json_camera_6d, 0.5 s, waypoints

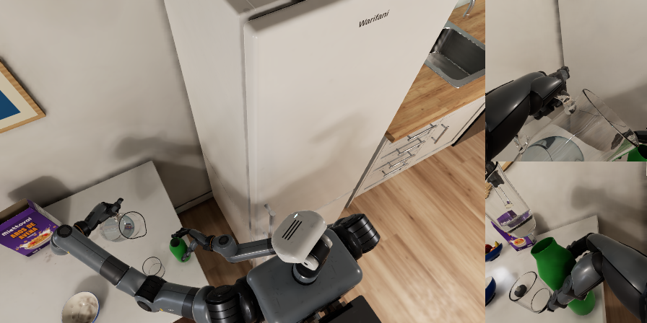R -269 365 1384, -79 57 22, -42 -76 50, 93, tips 17 -8 123, 29 101 125, 6 102 125, -18 102 121. L -459 203 1234, 65 18 74, -6 98 -19, 0, tips 59 -98 78, 25 -44 70, 6 -47 59, -14 -47 61. Camera 2217, -4 -54 -84
{"right": {"position": [-0.269, 0.365, 1.384], "rotation": [-0.450, -0.302, -0.841, -0.416, -0.762, 0.496], "gripper": 0.093, "thumb": [0.017, -0.008, 0.123], "index": [0.029, 0.101, 0.125], "middle": [0.006, 0.102, 0.125], "ring": [-0.018, 0.102, 0.121]}, "left": {"position": [-0.459, 0.203, 1.234], "rotation": [0.762, -0.082, -0.643, -0.055, 0.980, -0.191], "gripper": 0.000, "thumb": [0.059, -0.098, 0.078], "index": [0.025, -0.044, 0.070], "middle": [0.006, -0.047, 0.059], "ring": [-0.014, -0.047, 0.061]}}

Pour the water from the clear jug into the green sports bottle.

{"right": {"position": [-0.267, 0.365, 1.383], "rotation": [-0.457, -0.296, -0.839, -0.414, -0.764, 0.495], "gripper": 0.093, "thumb": [0.017, -0.008, 0.124], "index": [0.029, 0.101, 0.125], "middle": [0.006, 0.102, 0.125], "ring": [-0.018, 0.102, 0.121]}, "left": {"position": [-0.413, 0.200, 1.263], "rotation": [0.786, 0.027, -0.617, -0.179, 0.966, -0.187], "gripper": 0.000, "thumb": [0.066, -0.095, 0.079], "index": [0.025, -0.046, 0.067], "middle": [0.006, -0.048, 0.057], "ring": [-0.014, -0.048, 0.059]}}
